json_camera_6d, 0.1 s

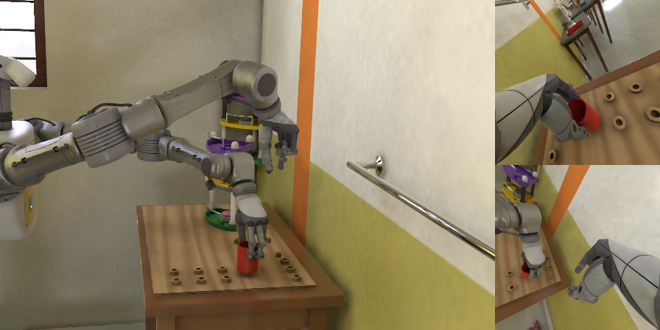R 66 0 1481, -3 97 22, 62 -15 77, 17, tips 15 27 134, 17 75 135, 7 47 80, -11 43 71. L 2 227 1670, -3 98 22, -45 -21 87, 51, tips 13 -16 134, 26 -83 136, 7 -84 135, -11 -45 63. Base. Camera 663, 3 -98 -22
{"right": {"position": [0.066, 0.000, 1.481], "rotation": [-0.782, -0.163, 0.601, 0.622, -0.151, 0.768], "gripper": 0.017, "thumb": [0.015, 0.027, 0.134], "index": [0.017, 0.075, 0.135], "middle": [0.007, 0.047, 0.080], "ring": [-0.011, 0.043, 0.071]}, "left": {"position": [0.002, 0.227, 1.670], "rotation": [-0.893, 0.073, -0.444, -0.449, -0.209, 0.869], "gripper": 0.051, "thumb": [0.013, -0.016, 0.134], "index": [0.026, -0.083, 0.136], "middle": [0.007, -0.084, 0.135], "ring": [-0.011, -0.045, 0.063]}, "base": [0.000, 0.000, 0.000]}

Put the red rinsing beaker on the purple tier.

{"right": {"position": [0.065, 0.000, 1.481], "rotation": [-0.782, -0.163, 0.601, 0.622, -0.151, 0.768], "gripper": 0.017, "thumb": [0.015, 0.028, 0.134], "index": [0.017, 0.074, 0.135], "middle": [0.007, 0.047, 0.080], "ring": [-0.011, 0.044, 0.070]}, "left": {"position": [0.002, 0.208, 1.667], "rotation": [-0.893, 0.073, -0.444, -0.449, -0.209, 0.869], "gripper": 0.037, "thumb": [0.013, -0.021, 0.134], "index": [0.025, -0.080, 0.136], "middle": [0.007, -0.081, 0.134], "ring": [-0.011, -0.046, 0.062]}, "base": [0.000, 0.000, 0.000]}
